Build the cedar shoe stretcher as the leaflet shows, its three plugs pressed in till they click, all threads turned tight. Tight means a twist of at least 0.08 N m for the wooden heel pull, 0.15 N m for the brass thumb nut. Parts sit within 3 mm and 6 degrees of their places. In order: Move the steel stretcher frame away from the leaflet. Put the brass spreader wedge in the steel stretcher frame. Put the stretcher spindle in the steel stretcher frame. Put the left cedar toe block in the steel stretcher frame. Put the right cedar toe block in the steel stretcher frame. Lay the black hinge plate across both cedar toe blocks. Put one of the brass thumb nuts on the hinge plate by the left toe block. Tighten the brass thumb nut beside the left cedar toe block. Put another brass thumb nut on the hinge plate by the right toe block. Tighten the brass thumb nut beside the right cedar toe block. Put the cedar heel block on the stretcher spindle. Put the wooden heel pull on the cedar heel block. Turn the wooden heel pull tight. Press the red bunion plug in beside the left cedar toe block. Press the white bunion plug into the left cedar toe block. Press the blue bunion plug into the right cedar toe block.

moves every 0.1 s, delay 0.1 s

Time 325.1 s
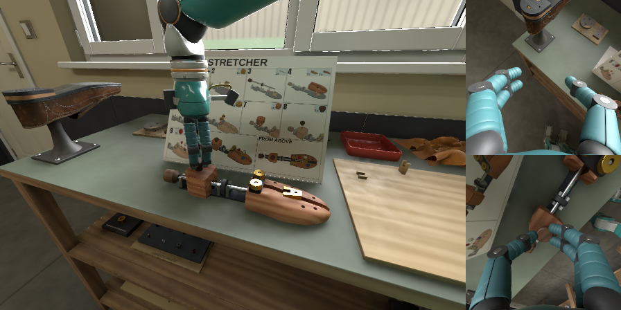C528 R483545334500600500511500401016t500483645i512516646m488517646e547464302 L403500317478579557593500536069t500544645i512457647m488457647e366466229 E493528

R501502500500554499500
R501502500500555499500
R501502500500554499500
R501502500500554499500e497493499
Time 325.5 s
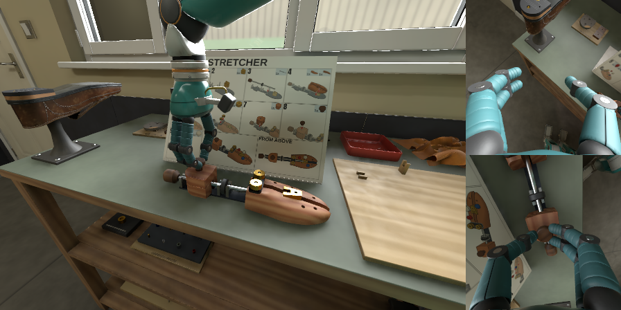C528 R483545334500600500444500417016t500483645i512516646m488517646e546463302 L403500317478579557593500536069t500544645i512457647m488457647e366466229 E493528

R501502500500554499500
R500502500500555499500
R500502500500551499500
R500502500500532500500
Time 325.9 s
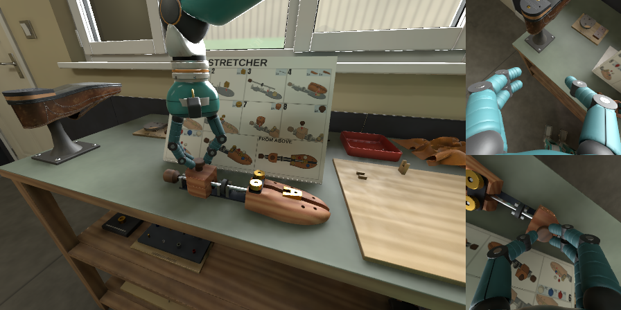C528 R484545334500600500400500492016t500483645i512516646m488516646e545460301 L403501317478579557593500536069t500544645i512457647m488457647e366466229 E493528

R500502500500512500500
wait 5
Rt500508497i500494498m500493498
Rt500501500i500499500m500499500
Rt500499500i500501500m500501500
Rt500498500i500503500m500503500
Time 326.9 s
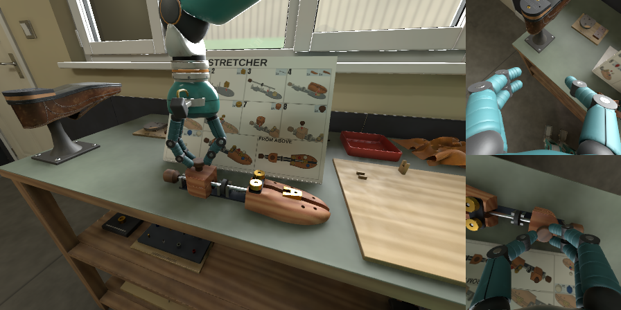C528 R484545334500600500400500503018t500481645i512517646m488517646e545459301 L403501317478579557593500536069t500544645i512457647m488457647e366466229 E493528

Rt500497500i500504500m500504500
Rt500496500i500505500m500505500
Rt500496500i500505500m500505500
Ri500503500m500503500
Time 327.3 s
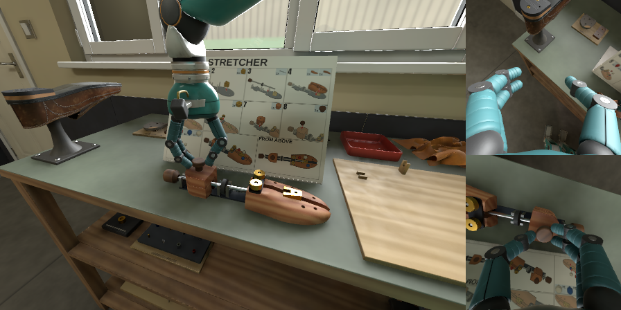C528 R484545334500600500400500502026t500478646i512521646m488521646e545460301 L403500317478579557593500536069t500544645i512457647m488457647e366466229 E493528

hold
hold
R500499500i500500501
R500496500
R500494500500490500500
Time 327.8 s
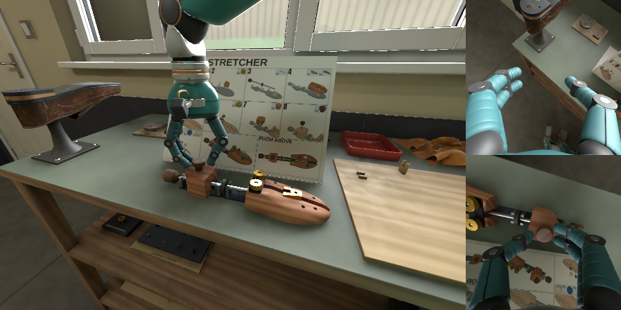C528 R484545334500600500400500502031t500476645i512524646m488523646e545459301 L403500317478579557593500536069t500544645i512457647m488457647e366466229 E493528

R500496500500469500500
R500499501500453501500
R500501501500447501500
R500501501500447501500
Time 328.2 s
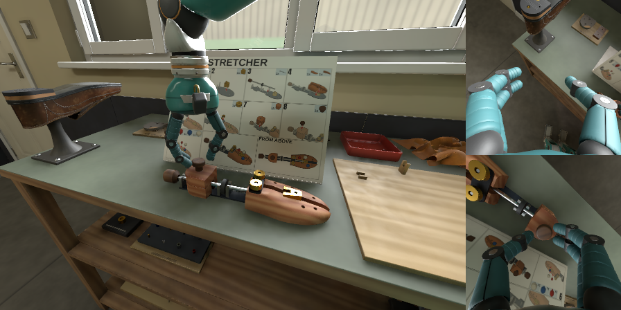C528 R484544334500600500417500445031t500476645i512524647m488523646e546461302 L403501317478579557593500536069t500544645i512457647m488457647e366466229 E493528

R499500501500447501500
R500500501500447500500
R499500500500447500500
R499500500500446501500
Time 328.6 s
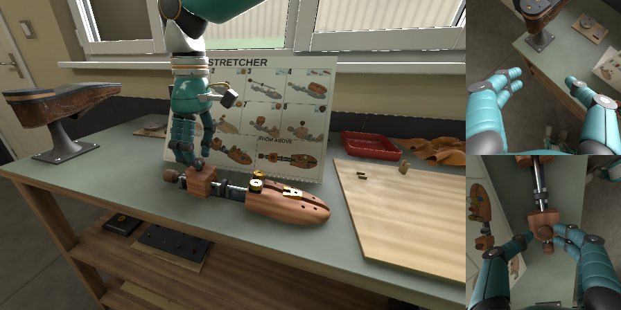C528 R483543334500600500482500402031t500476645i512524647m488523646e547463302 L403501317478579557593500536069t500544645i512457647m488457647e366466229 E493528

R499500500500447501500
R499501500500447501500
R499501499500447501500
R500500499500446501500
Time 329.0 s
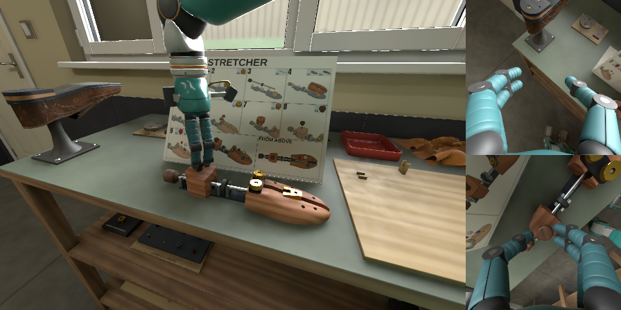C528 R483544334500600500558500419031t500476645i512524647m488523646e547465302 L403501317478579557593500536069t500544645i512457647m488457647e366466229 E493528

R500499500500447501500
R500500499500448501500e500500500
R499501499500447501500
R499500499500446501500
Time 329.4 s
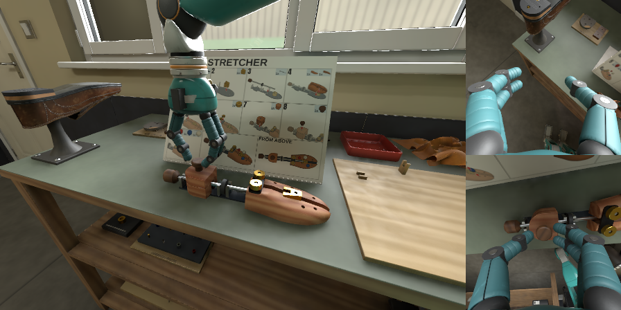C528 R483543334500600500599500485031t500476645i512524647m488523646e547466302 L403500317478579557593500536069t500544645i512457647m488457647e366466229 E493528

R500501499500447501500
R500500500500447501500
R501500499500446501500
R501500499500446501500
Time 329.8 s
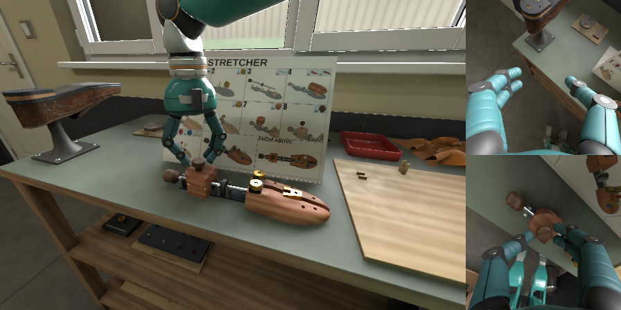C527 R481540332500600500580500561031t500476645i512524647m488523646e546464301 L401497316478579557593500536069t500544645i512457647m488457647e363463228 E493528

R501500500500447501500
R501500500500448501500
R501500500500447501500
R501500500500447501500
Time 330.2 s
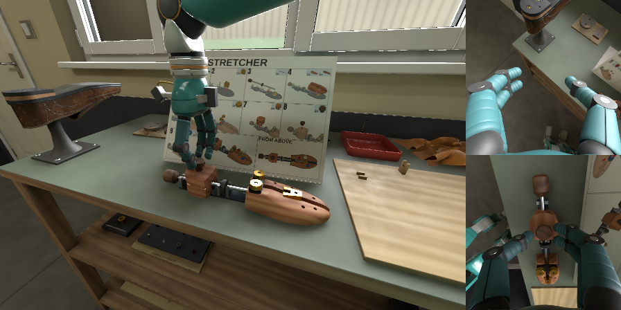C527 R481540332500600500512500599031t500476645i512524647m488523646e547466301 L401497316478579557593500536069t500544645i512457647m488457647e363463228 E493528

R501500500500447501500
R501500500500447501500
R500500500500447501500
R500500500500457501500
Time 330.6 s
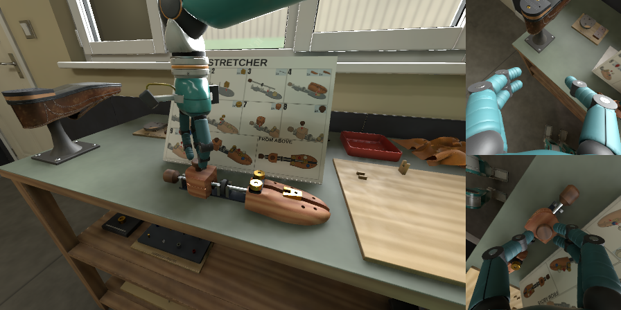C527 R481540332500600500437500578031t500476645i512524647m488523646e547467301 L401497316478579557593500536069t500544645i512457647m488457647e363463228 E493528

R500500500500478500500
hold
R500500500500499500500
hold
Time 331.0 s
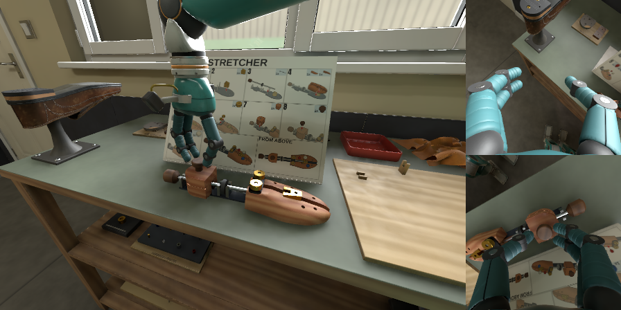C527 R481540332500600500423500564031t500476645i512524647m488523646e547467301 L401497316478579557593500536069t500544645i512457647m488457647e363463228 E493528

hold
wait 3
R499504500
R499506500t500504500i500495500m500496500
R500505500t500505500i500494500m500495500
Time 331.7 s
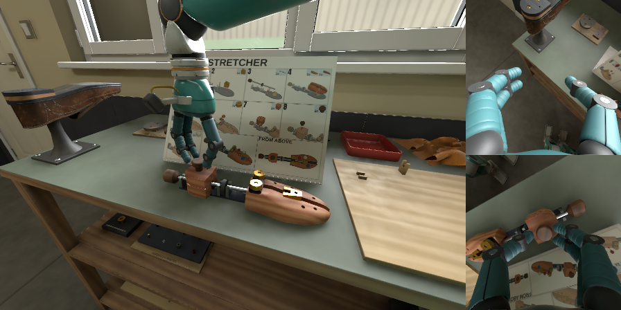C527 R481542332500600500423500564029t500476645i512523647m488523646e547468301 L401497316478579557593500536069t500544645i512457647m488457647e363463228 E493528

Rt500505500i500494500
Rt500505500i500494500m500495500
Rt500501500i500499499m500495500
Ri500499499m500495500
Rt500504498i500495498m500498499
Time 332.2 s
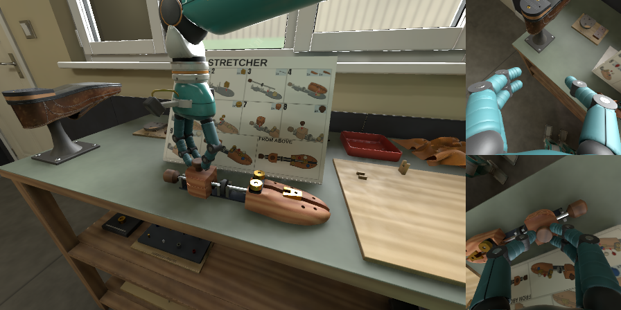C527 R481542332500600500423500564021t500480646i512518647m488517647e547468301 L401497316478579557593500536069t500544645i512457647m488457647e363463228 E493528

Rt500510497i500491498m500496498
R500500500500504500500t500512496i500491498m500494498e499496501
R500500500500523500500m500494497
R499500500500542499500i500491497m500493497
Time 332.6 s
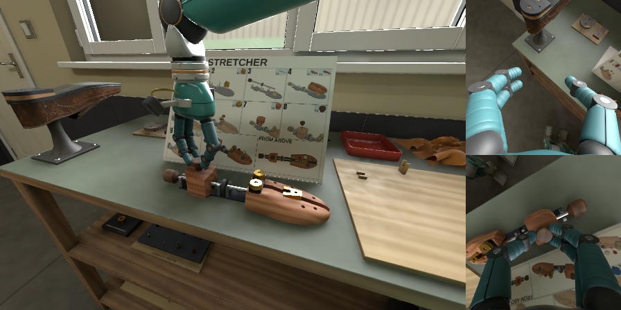C528 R483545333500600500433500574018t500482645i512517647m488517646e549470302 L403501317478579557593500536069t500544645i512457647m488457647e366466229 E493528

R499500500500552499500
R499500500500553499500t500511496i500490497
R499500500500554499500t500513495i500489496m500492497
R499500500500553499500t500514494i500488496m500491497
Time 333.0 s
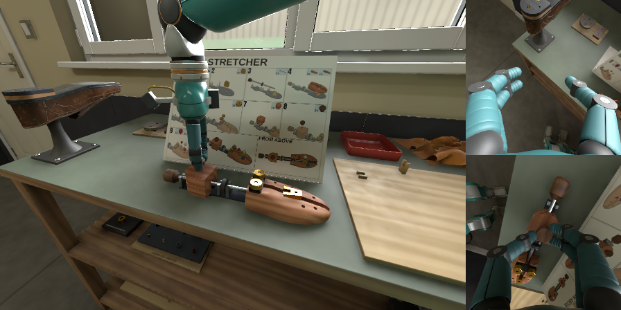C528 R483545333500600500505500600018t500482645i512517647m488516646e549469302 L403500317478579557593500536069t500544645i512457647m488457647e366466229 E493528

R499500500500554499500
R499500501500553499500
R499500501500553499500
R499501500500554499500
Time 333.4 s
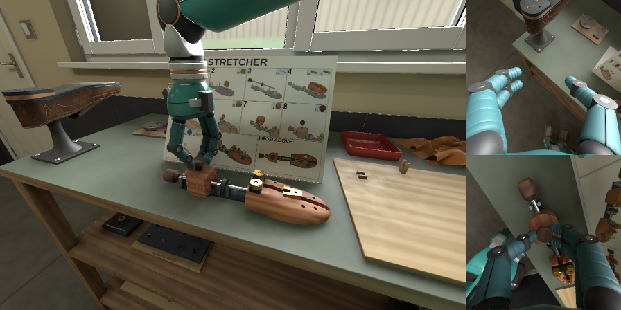C528 R483545334500600500576500565017t500482645i512517647m488516646e548469302 L403500317478579557593500536069t500544645i512457647m488457647e366466229 E493528

R500501500500554499500
R500501501500553499500
R500500501500553499500
R500500501500553499500e498494500
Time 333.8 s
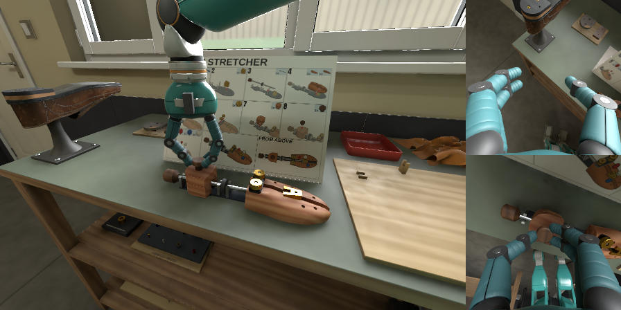C528 R483545334500600500599500490017t500482645i512517647m488516646e547468302 L403500317478579557593500536069t500544645i512457647m488457647e366466229 E493528

R500501501500553499500
R500500501500553499500
R501500501500554499500
R501501501500554500500
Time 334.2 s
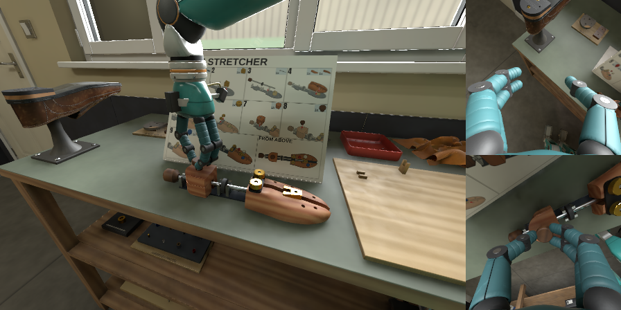C528 R483545334500600500562500421017t500482645i512517647m488517646e547466302 L403500317478579557593500536069t500544645i512457647m488457647e366466229 E493528

R501501501500554499500
R501501500500553499500
R501501500500553499500
R501500500500554499500
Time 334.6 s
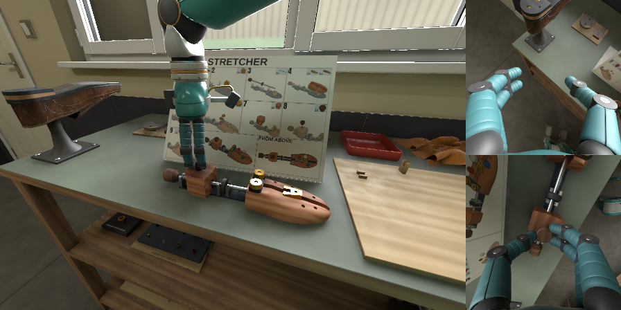C528 R483545334500600500486500401017t500482645i512517647m488517646e547464302 L403500317478579557593500536069t500544645i512457647m488457647e366466229 E493528

R501500500500554499500
R501501500500553499500
R501500500500553499500
R501500500500553499500
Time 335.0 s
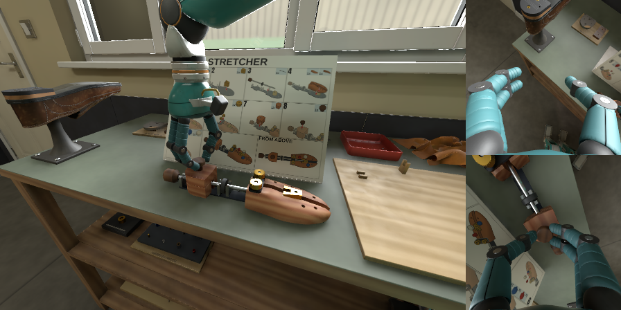C528 R484545334500600500419500442017t500483645i512517647m488517646e546463302 L403500317478579557593500536069t500544645i512457647m488457647e366466229 E493528

R500501499500554499500
R500501499500550499500
R500500500500531499500
R500500500500511500500
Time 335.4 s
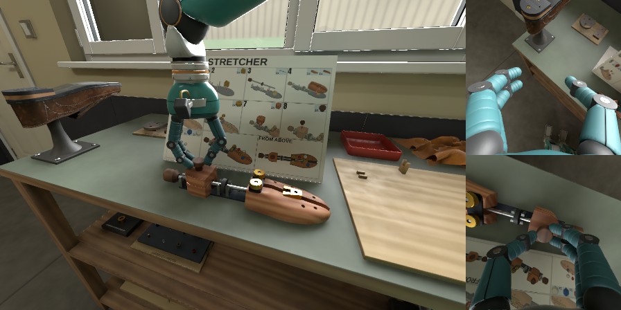C528 R484545334500600500400500505017t500482645i512517647m488517646e545461302 L403500317478579557593500536069t500544645i512457647m488457647e366466229 E493528

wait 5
Rt500509497i500492497m500494498
Rt500502500i500498500m500499500
Rt500499500i500501500m500501500
Rt500498500i500502500m500503500
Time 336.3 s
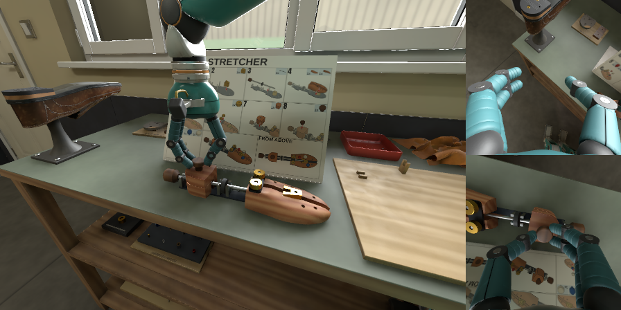C528 R484545334500600500400500506019t500481646i512518647m488517646e546461302 L403500317478579557593500536069t500544645i512457647m488457647e366466229 E493528

Rt500497500i500504500m500504500
Rt500496500i500506500m500505500
Rt500496499
Rt500497499i500503499
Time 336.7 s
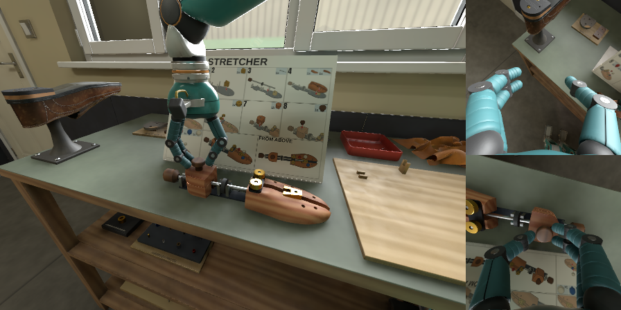C528 R484545334500600500400500506028t500477645i512523647m488522646e546461302 L403500317478579557593500536069t500544645i512457647m488457647e366466229 E493528

Rt500498500i500500499
hold
R500499500
R500496500
R500493500500494500500
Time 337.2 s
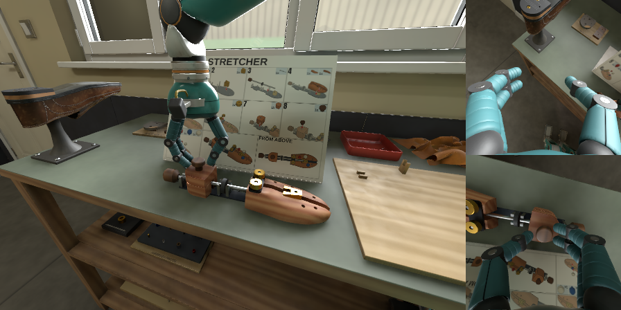C528 R484545334500600500400500506031t500475645i512523646m488523646e546461302 L403500317478579557593500536069t500544645i512457647m488457647e366466229 E493528

R500495500500474500500e500497499
R500499501500455501500e500501500
R499501501500447501500
R500501501500447501500
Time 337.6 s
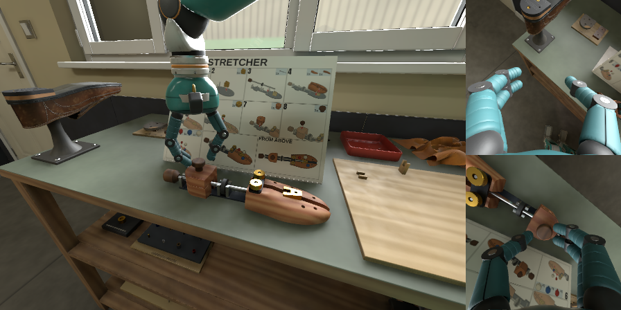C528 R484544334500600500413500451031t500475645i512523646m488523646e546461302 L403501317478579557593500536069t500544645i512457647m488457647e366466229 E493528

R499499501500447501500
R499500500500446501500
R499501500500446501500
R499500500500447501500
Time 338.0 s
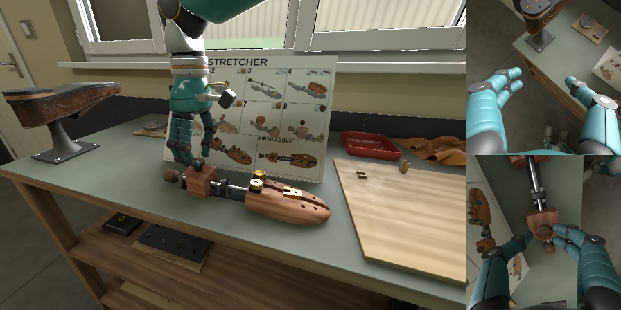C528 R483543334500600500475500403031t500475645i512523646m488523646e547463302 L403500317478579557593500536069t500544645i512457647m488457647e366466229 E493528

R499500500500446501500
R499500500501447501500
R500500500501447501500
R500500500500446501500
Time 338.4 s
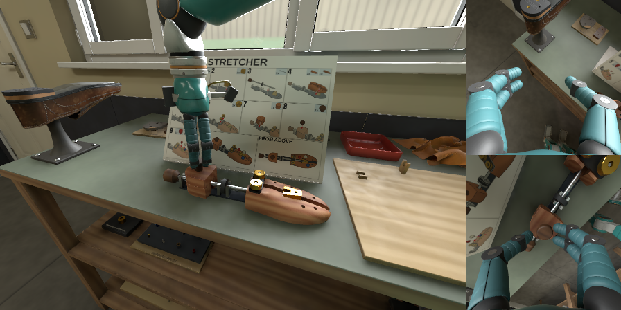C528 R483543334500600500553500415031t500475645i512523646m488523646e547465302 L403500317478579557593500536069t500544645i512457647m488457647e366466229 E493528

R499500499500447501500
R499500499500447501500
R500500499500447500500
R500500499500446500500
